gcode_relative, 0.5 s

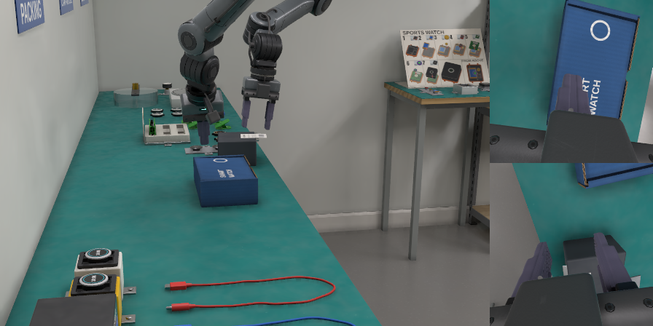R 324 -137 138, 14 1 -99, 99 6 14, 52. L 469 63 151, -3 -47 -88, -100 -6 7, 0. Base. Camera 496 1607 521, -8 -96 -27, -100 8 -1

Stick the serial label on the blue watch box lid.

T1 G91 G1 X-17.8 Y-21.7 Z-2.1 A-0.1 B-10.0 C-1.9 S52.5
